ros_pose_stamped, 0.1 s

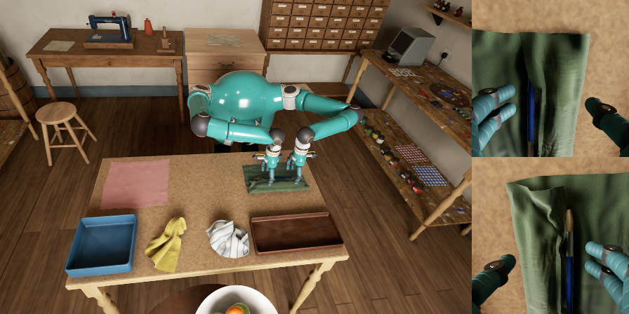R 457 58 61, 1 0 -100, -100 1 -1, 78, tips 0 -48 146, 12 47 147, -12 47 147. L 458 183 63, 2 -1 -100, 100 0 2, 79, tips 0 48 146, 12 -47 147, -12 -47 147. Base. Camera 1290 -266 1000, -71 14 -69, 13 99 7
right_pose: {position: {x: 0.4572, y: 0.0584, z: 0.0613}, orientation: {x: -0.704, y: 0.710, z: -0.003, w: 0.001}}
right_gripper: {position: 0.0783}
right_thumb: {thumb_x: 0.0000, thumb_y: -0.0481, thumb_z: 0.1455}
right_index: {index_x: 0.0115, index_y: 0.0474, index_z: 0.1468}
right_middle: {middle_x: -0.0115, middle_y: 0.0472, middle_z: 0.1467}
left_pose: {position: {x: 0.4577, y: 0.1825, z: 0.0632}, orientation: {x: 0.706, y: 0.708, z: 0.001, w: 0.009}}
left_gripper: {position: 0.0785}
left_thumb: {thumb_x: 0.0000, thumb_y: 0.0483, thumb_z: 0.1457}
left_index: {index_x: 0.0115, index_y: -0.0474, index_z: 0.1472}
left_middle: {middle_x: -0.0115, middle_y: -0.0473, middle_z: 0.1470}
base: {forward: 0.0000, left: 0.0000, turn_left: 0.000}

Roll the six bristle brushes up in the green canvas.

right_pose: {position: {x: 0.4611, y: 0.0604, z: 0.0553}, orientation: {x: -0.704, y: 0.710, z: 0.000, w: -0.002}}
right_gripper: {position: 0.0858}
right_thumb: {thumb_x: 0.0000, thumb_y: -0.0525, thumb_z: 0.1455}
right_index: {index_x: 0.0115, index_y: 0.0504, index_z: 0.1469}
right_middle: {middle_x: -0.0115, middle_y: 0.0502, middle_z: 0.1467}
left_pose: {position: {x: 0.4616, y: 0.1825, z: 0.0572}, orientation: {x: 0.706, y: 0.708, z: -0.002, w: 0.006}}
left_gripper: {position: 0.0868}
left_thumb: {thumb_x: 0.0000, thumb_y: 0.0528, thumb_z: 0.1456}
left_index: {index_x: 0.0115, index_y: -0.0516, index_z: 0.1471}
left_middle: {middle_x: -0.0115, middle_y: -0.0514, middle_z: 0.1470}
